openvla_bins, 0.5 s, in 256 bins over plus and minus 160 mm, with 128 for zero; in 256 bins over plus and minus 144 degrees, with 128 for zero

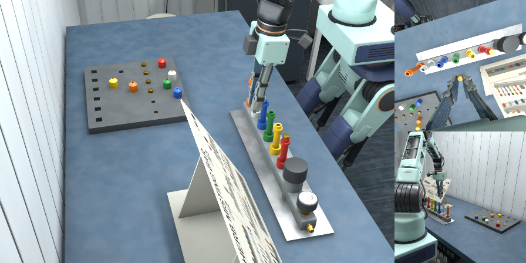R 140 -76 1160, -10 79 61, 20 61 -76, 14. Base. Camera 834, -1 -78 -62

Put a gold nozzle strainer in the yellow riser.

167 147 105 128 128 128 17 128 128 128
